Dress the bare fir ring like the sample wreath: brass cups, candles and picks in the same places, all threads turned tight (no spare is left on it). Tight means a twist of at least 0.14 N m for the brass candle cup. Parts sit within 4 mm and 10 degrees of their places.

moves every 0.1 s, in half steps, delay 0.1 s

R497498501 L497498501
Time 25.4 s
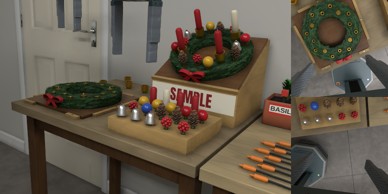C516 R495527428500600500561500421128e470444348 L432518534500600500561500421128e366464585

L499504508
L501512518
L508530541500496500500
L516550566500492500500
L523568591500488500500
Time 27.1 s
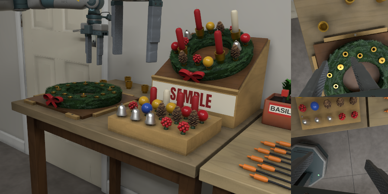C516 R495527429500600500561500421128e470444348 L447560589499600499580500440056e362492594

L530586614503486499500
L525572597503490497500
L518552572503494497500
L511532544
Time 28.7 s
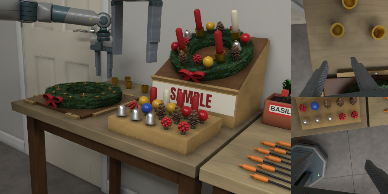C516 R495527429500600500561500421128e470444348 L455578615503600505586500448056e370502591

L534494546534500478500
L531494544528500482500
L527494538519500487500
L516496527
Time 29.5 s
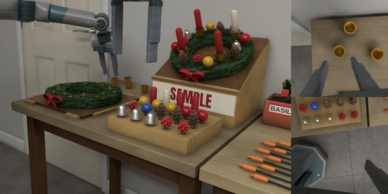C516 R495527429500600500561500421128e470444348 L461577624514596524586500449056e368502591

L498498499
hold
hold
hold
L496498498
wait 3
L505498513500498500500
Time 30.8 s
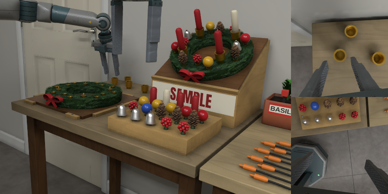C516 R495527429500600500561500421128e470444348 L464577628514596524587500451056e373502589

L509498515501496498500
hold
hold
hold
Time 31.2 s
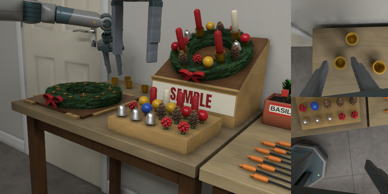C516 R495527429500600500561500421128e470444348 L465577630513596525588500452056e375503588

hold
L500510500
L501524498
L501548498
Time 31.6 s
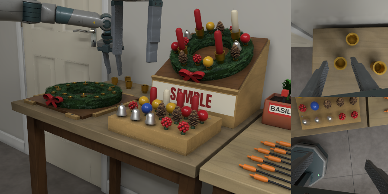C516 R495527429500600500561500421128e470444348 L466578631514596525588500453056e375503588

L500562500
L498554499
L497534501500500500500
hold
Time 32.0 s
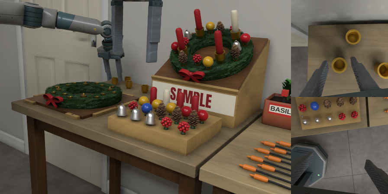C516 R495527429500600500561500421128e470444348 L466587631514596525588500453056e377508587

L496502498500500500460
L496500498500500500460
L498498499500500500460
hold
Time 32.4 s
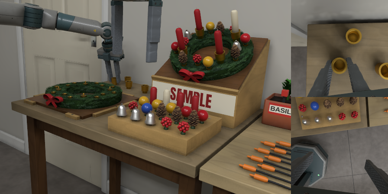C516 R495527429500600500561500421128e470444348 L466587631513596525588500452035e377508587

hold
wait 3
L495486496
L490470487
L474452464500494500500
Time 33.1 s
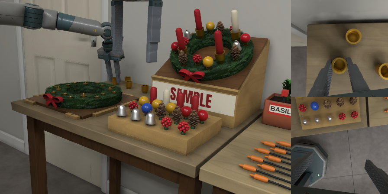C516 R495527429500600500561500421128e470444348 L466587631513596525588500452035e377508586

L457440435500486500500e449450530
L441432408500474500500
L427430389500466500500
L421432379497460501500
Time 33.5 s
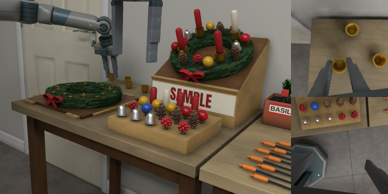C516 R495527429500600500561500421128e470444348 L461578621512596527591500459035e367499592

L418434375497458501500
R498498499 L416442370497456501500
L415450368499454502500
L412462364499454502500
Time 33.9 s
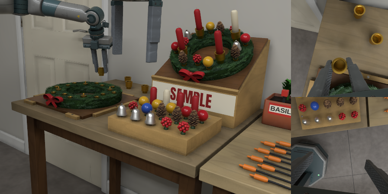C516 R495527429500600500561500421128e470444348 L449569602506596528598499480035e360493595

L410474363499452502500
L411484361497452501500e501484498
L409490361497452501500e509486495
L410494359497452501500e517488492
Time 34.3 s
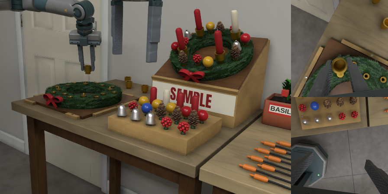C516 R495527429500600500561500421128e470444348 L436565581499596529600499505035e359490595

L410494359499452502500
L414496365499456502500
L421496377499462502500
L437496402
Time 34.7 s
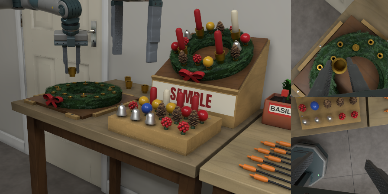C516 R495527428500600500561500421128e470444348 L423564560493596528596499528035e362488593

L453496429499486502500
L470498458
hold
hold
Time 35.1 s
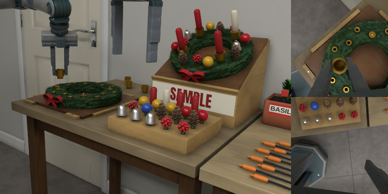C516 R495527428500600500561500421128e470444348 L417564549490596527593500536035e365488592

hold
hold
L496524498
L495550496
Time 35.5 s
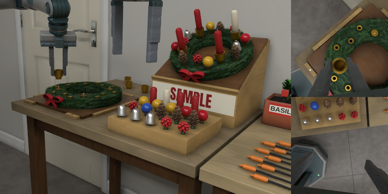C516 R495527429500600500561500421128e470444348 L416564549490596527593500536035e365488592

L495562496
L496556498e506532501
L498536499
hold
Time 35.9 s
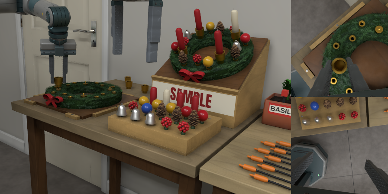C516 R495527429500600500561500421128e470444348 L416573548489596527593500536035e367493592

hold
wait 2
L498502499498500499511
hold
hold
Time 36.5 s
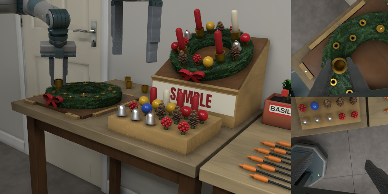C516 R495527428500600500561500421128e470444349 L416574548489596527593500536035e367494592

hold
hold
hold
L497500501498498499500
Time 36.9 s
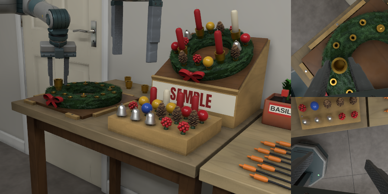C516 R495527428500600500561500421128e470444349 L416574548489596526593500536046e367494592

L498498499485500493500
L499498497470500489500
L500498496457500483500
L498498495454500481500
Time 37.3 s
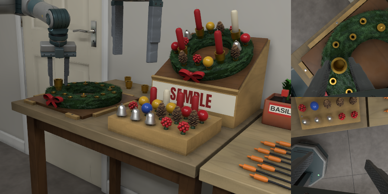C516 R495527428500600500561500421128e470444348 L416574548491597521593500536046e363495594

L499498497465500486500
hold
L501498498491500496500
L499498497
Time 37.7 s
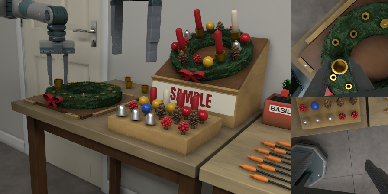C516 R495527429500600500561500421128e470444348 L416574548499600500593500536046e349499598

hold
hold
hold
hold
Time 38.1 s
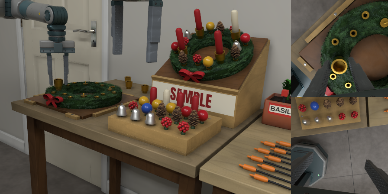C516 R495527429500600500561500421128e470444348 L417574547500600500593500536046e349499598

L498498499500454500500
L498498499500408500500e503500499
L498498499500368500500
L497498501500352500500
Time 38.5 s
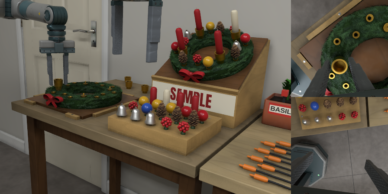C516 R495527429500600500561500421128e470443348 L417574547500600500581500559046e349499599

L497500501500346500500e497500501
L497500501500344500500
L498498499500344500500
L498498499500344500500
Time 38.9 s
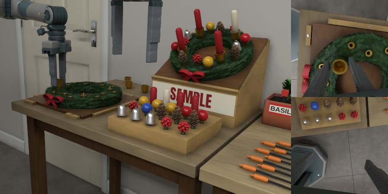C516 R495527429500600500561500421128e470444348 L416574548500600499514501599046e349500599

L498498499500344500500e500502500
L498498499500342500500
L498498499500342500500
L498498499502342501500
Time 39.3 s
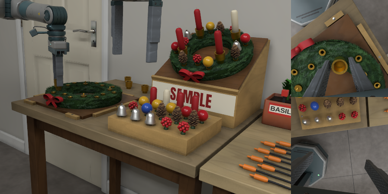C516 R495527429500600500561500421128e470444348 L416574547500600500437501578046e349500599

L497498501502344501500e504504500
L497500501502344501500
L497500501500344500500e502502501
L498500499500350500500
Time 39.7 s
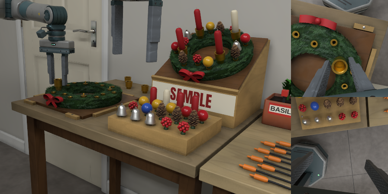C516 R495527429500600500561500421128e470444348 L416574548500600500400500507046e349501598

L498498499500388500500
hold
L498498499500470500500
L498500499500490500460
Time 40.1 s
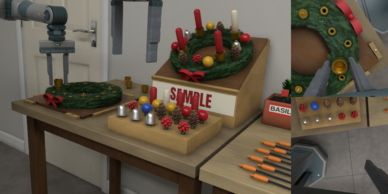C516 R495527429500600500561500421128e470444348 L416574548500600500413500452046e349501598

L498500499500496500460
L497500501500500500460
hold
L497500501500508500500
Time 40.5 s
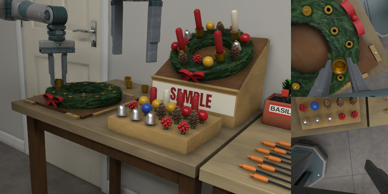C516 R495527429500600500561500421128e470444348 L416574547500600500414500449034e349501598

L497500501500546500500
L498500499500590500500e502496501
L498500499500626500500
L498500499500644500500
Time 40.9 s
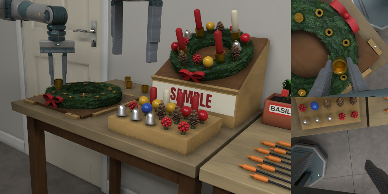C516 R495527429500600500561500421128e470444348 L416574547500600500402500482034e349501598

L498500499500650500500e501494498
L498500499500654500500
L498500499500654500500
L498500499500656500500
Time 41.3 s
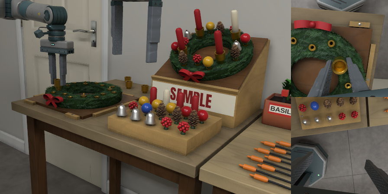C516 R495528429500600500561500421128e470444348 L416574547500600500413500549034e349500598

L498500499498656499500e497498501
L498500499498656499500
L498500499498654499500
L498500499500654500500
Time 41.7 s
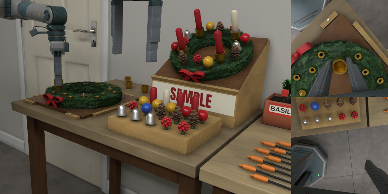C516 R495527429500600500561500421128e470444349 L416574548500600500486500599034e349500599

L498500499500654500500e503498499
L498500499498656499500
L498500499498656499500
L498500499500656500500e503496499
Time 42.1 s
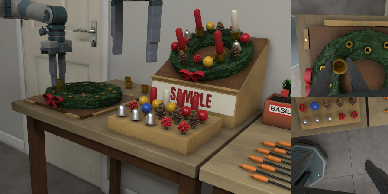C516 R495527429500600500561500421128e470443349 L416574548500600500554500584034e349500599

L498500499500654500500
L498500499500654500500
L498500499500654500500
L498500499500656500500e505496498
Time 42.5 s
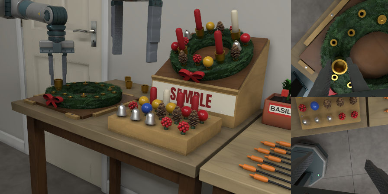C516 R495527429500600500561500421128e470443348 L416574548500600500600500509034e349499599

L498500499500656500500
L498500499500656500500
L498500499500656500500
L498500499500656500500
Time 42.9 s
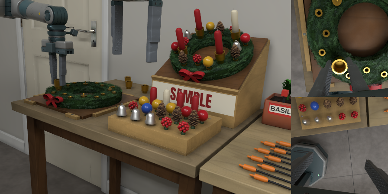C516 R495527429500600500561500421128e470443348 L416574548500600500581500442034e349499598

L498500499500654500500e505496498
L498500499500654500500
L498500499500654500500
L498500499500648500500
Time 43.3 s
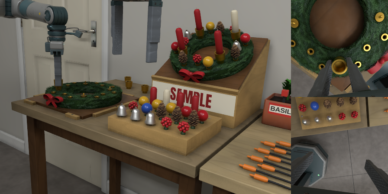C516 R495527429500600500561500421128e470444348 L417574548499600500513500401034e349498598

L498500499500610500500
L498500499500566500500
hold
hold
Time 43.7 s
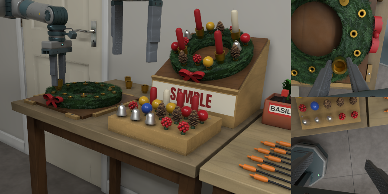C516 R495527429500600500561500421128e470444348 L417574548499600500457500409034e349499598

hold
hold
L498500499500500500512
hold
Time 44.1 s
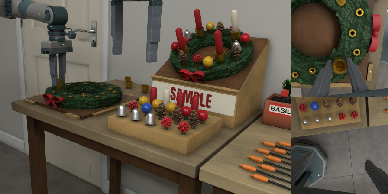C516 R495527429500600500561500421128e470444348 L417574548499600500456500410034e349499598

hold
hold
L497498501501494498500e497494501
L497498501501456498500e500494500
L497498501500412500500
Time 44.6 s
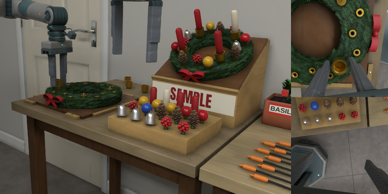C516 R495527429500600500561500421128e470444348 L417575547500600500460500408046e349498598

L497498501500374500500
L496500498500356500500e503504499
L498500499500348500500
L498498499500346500500
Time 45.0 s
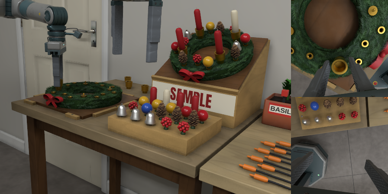C516 R495527429500600500561500421128e470443348 L416575548499600500518500402046e349499598

L498498499500346500500e500502500
L498498499500346500500
L498498499500346500500
L498498499500346500500
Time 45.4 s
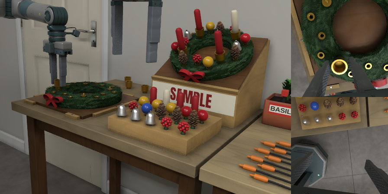C516 R495527429500600500561500421128e470444348 L416575547499600500584501445046e349499598

L498498499500346500500e500500500
L498500499500344500500
L498498499500344500500
L498500499501344498500
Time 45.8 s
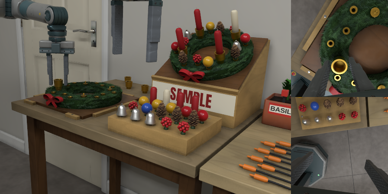C516 R495527429500600500561500421128e470444348 L417575547499600499594501533046e349499598

L497498501501346498500e495502502
L497498501501346498500
L497498501500346500500
L498498499500346500500e503500499
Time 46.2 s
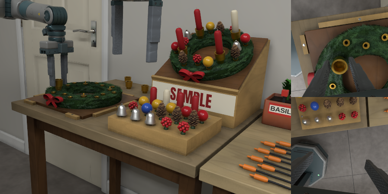C516 R495527429500600500561500421128e470444348 L416574547500600500541500591046e349500599

L498500499500346500500
L498498499500346500500
L498498499500344500500
L497498501500344500500e503504499
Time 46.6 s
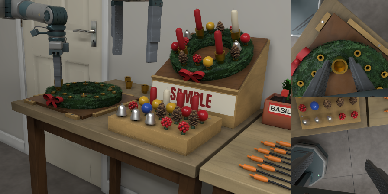C516 R495527429500600500561500421128e470444348 L417574547500600500462500593046e349500599

L497498501500344500500
L497498501500346500500
L498500499500346500500e500502500
L498500499500346500500
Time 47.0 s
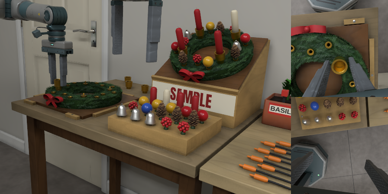C516 R495527429500600500561500421128e470444348 L416574548500600500407500536046e349501599

L498500499502346501500
L498498499502352501500
L498498499500390500500
L498498499500434500500
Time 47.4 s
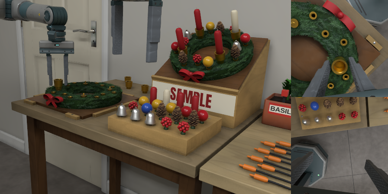C516 R495527429500600500561500421128e470444348 L417575548500600501405500468046e349501598

hold
L497498501500490500460
L497498501500498500460
L497498501500500500462
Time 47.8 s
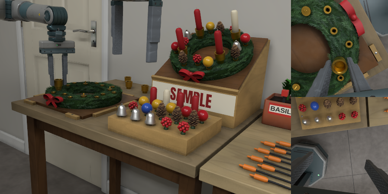C516 R495527429500600500561500421128e470444348 L416575547500600500413500450035e349502598

hold
L498498499500508500500
L498498499500546500500e504494500
L498498499500590500500
L498500499500626500500
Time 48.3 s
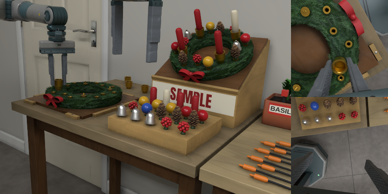C516 R495527429500600500561500421128e470444348 L416575547500600500409500459035e349501598

L498500499500644500500e502496501
L498500499500650500500
L498500499500654500500
L498500499500654500500e497494501
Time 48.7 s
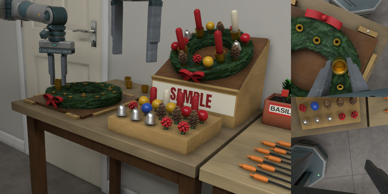C516 R495527429500600500561500421128e470444348 L416575547500600500402500521035e349501598

L498500499498656499500
L498500499498654499500
L498500499498656499500
L498500499498654499500e501498498
